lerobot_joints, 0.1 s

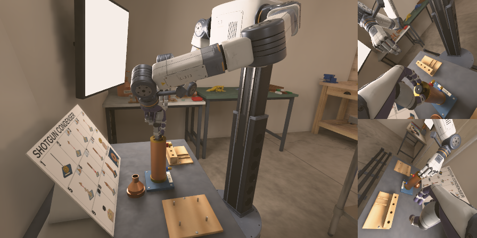R joints 5 17 -23 127 -149 87 166, 405 -71 239, 1 0 -100, 62 79 1, 35, tips 15 21 124, 24 71 125, 7 72 125, -10 40 66, -22 39 60. L joints 71 28 -94 65 118 -75 -101, 530 116 198, 0 0 -100, 64 77 0, 30, tips 16 -24 125, 24 -69 126, 6 -70 125, -10 -40 63, -21 -40 56. Torso joints 859. Base. Camera 815 694 464, -51 -80 -31, -85 53 3
{"right_j1.pos": 5.2, "right_j2.pos": 16.7, "right_j3.pos": -23.3, "right_j4.pos": 126.7, "right_j5.pos": -148.8, "right_j6.pos": 87.0, "right_j7.pos": 165.5, "right_grip.pos": 37, "right_thumb_x.pos": 14.8, "right_thumb_y.pos": 21.3, "right_thumb_z.pos": 124.4, "right_index_x.pos": 23.7, "right_index_y.pos": 71.4, "right_index_z.pos": 125.1, "right_middle_x.pos": 6.6, "right_middle_y.pos": 71.6, "right_middle_z.pos": 125.0, "right_ring_x.pos": -10.0, "right_ring_y.pos": 39.9, "right_ring_z.pos": 66.4, "right_little_x.pos": -21.7, "right_little_y.pos": 39.3, "right_little_z.pos": 59.5, "left_j1.pos": 71.1, "left_j2.pos": 27.7, "left_j3.pos": -94.1, "left_j4.pos": 65.4, "left_j5.pos": 118.1, "left_j6.pos": -75.1, "left_j7.pos": -101.2, "left_grip.pos": 31, "left_thumb_x.pos": 16.1, "left_thumb_y.pos": -24.1, "left_thumb_z.pos": 124.6, "left_index_x.pos": 23.7, "left_index_y.pos": -68.8, "left_index_z.pos": 125.6, "left_middle_x.pos": 5.9, "left_middle_y.pos": -69.6, "left_middle_z.pos": 125.0, "left_ring_x.pos": -9.8, "left_ring_y.pos": -40.3, "left_ring_z.pos": 62.7, "left_little_x.pos": -21.5, "left_little_y.pos": -39.5, "left_little_z.pos": 55.5, "t1.pos": 859.4, "forward.pos": 0.0, "left.pos": 0.0, "turn_left.pos": 0.0}

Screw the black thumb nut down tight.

{"right_j1.pos": 5.1, "right_j2.pos": 16.6, "right_j3.pos": -23.5, "right_j4.pos": 126.8, "right_j5.pos": -149.1, "right_j6.pos": 87.0, "right_j7.pos": 165.6, "right_grip.pos": 37, "right_thumb_x.pos": 14.6, "right_thumb_y.pos": 20.9, "right_thumb_z.pos": 124.2, "right_index_x.pos": 23.7, "right_index_y.pos": 71.5, "right_index_z.pos": 125.1, "right_middle_x.pos": 6.5, "right_middle_y.pos": 71.7, "right_middle_z.pos": 125.0, "right_ring_x.pos": -10.0, "right_ring_y.pos": 39.8, "right_ring_z.pos": 66.4, "right_little_x.pos": -21.4, "right_little_y.pos": 39.3, "right_little_z.pos": 59.6, "left_j1.pos": 70.6, "left_j2.pos": 34.5, "left_j3.pos": -94.7, "left_j4.pos": 75.0, "left_j5.pos": 117.1, "left_j6.pos": -60.1, "left_j7.pos": -82.4, "left_grip.pos": 30, "left_thumb_x.pos": 15.1, "left_thumb_y.pos": -25.1, "left_thumb_z.pos": 124.6, "left_index_x.pos": 23.7, "left_index_y.pos": -69.4, "left_index_z.pos": 125.6, "left_middle_x.pos": 5.9, "left_middle_y.pos": -69.3, "left_middle_z.pos": 125.0, "left_ring_x.pos": -9.8, "left_ring_y.pos": -40.3, "left_ring_z.pos": 64.7, "left_little_x.pos": -21.5, "left_little_y.pos": -39.5, "left_little_z.pos": 57.5, "t1.pos": 860.1, "forward.pos": 0.0, "left.pos": 0.0, "turn_left.pos": 0.0}
